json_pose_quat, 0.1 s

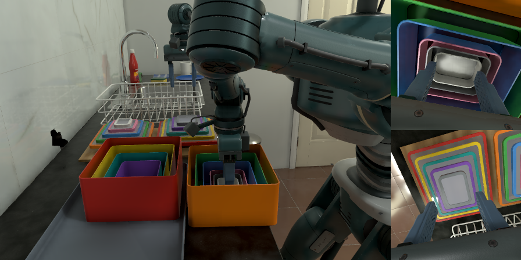R 409 -348 215, 1 0 -100, 100 0 1, 58. L 307 13 55, 0 0 -100, -5 -100 0, 58. Base. Camera 390 679 415, -1 -94 -33, -100 3 -3
{"right": {"position": [0.409, -0.348, 0.215], "rotation": [0.004, 0.707, 0.707, 0.001], "gripper": 0.058}, "left": {"position": [0.307, 0.013, 0.055], "rotation": [0.002, -1.000, 0.023, 0.000], "gripper": 0.058}, "base": [0.000, 0.000, 0.000]}

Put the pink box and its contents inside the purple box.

{"left": {"position": [0.307, 0.013, 0.061]}}
